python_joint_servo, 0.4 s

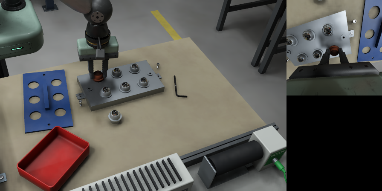R joints -1 39 51 107 -38 53 -100, 425 311 45, 0 0 -100, -18 -98 0, 29. Torso joints 482. Camera 1154 51 751, -60 36 -71, 42 90 9
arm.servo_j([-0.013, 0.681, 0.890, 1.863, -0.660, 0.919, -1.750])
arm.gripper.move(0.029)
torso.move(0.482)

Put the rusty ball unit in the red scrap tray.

arm.servo_j([0.008, 0.650, 0.920, 1.848, -0.624, 0.960, -1.776])
arm.gripper.move(0.000)
